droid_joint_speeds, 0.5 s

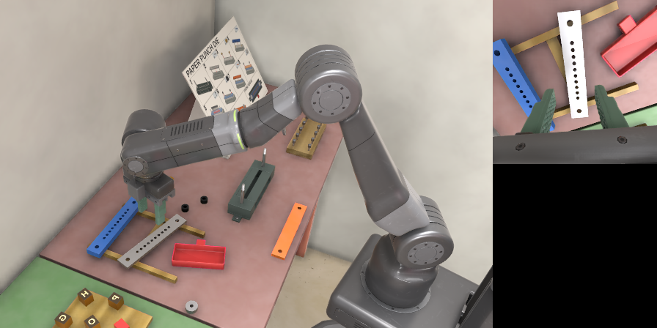R joints -35 43 67 0 69 -51, 574 277 113, 0 0 -100, -100 7 0, 46. Torso joints 383. Base. Camera 18 801 908, 40 -65 -65, -82 -57 7

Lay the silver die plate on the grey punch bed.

[0.00, 0.01, 0.01, 0.00, -0.02, -0.02, 0.58, 0.000, 0.000, 0.000, 0.000]
